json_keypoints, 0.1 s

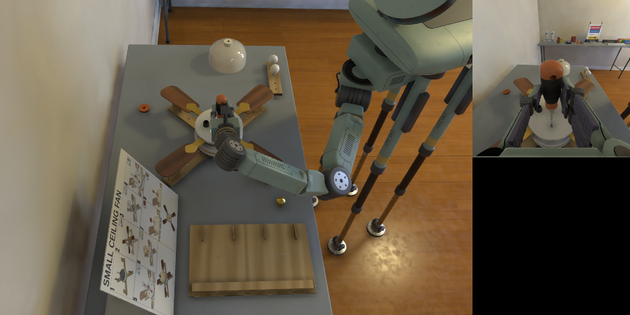R 700 -56 1044, -27 -92 -28, -96 28 0, 32. Base. Camera 1072 824 2042, -27 -54 -79, -92 39 5
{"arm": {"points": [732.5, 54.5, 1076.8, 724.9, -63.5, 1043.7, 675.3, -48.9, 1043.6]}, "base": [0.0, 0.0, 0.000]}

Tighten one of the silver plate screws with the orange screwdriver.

{"arm": {"points": [733.2, 54.3, 1079.9, 720.6, -60.9, 1042.6, 681.5, -49.4, 1042.7]}}
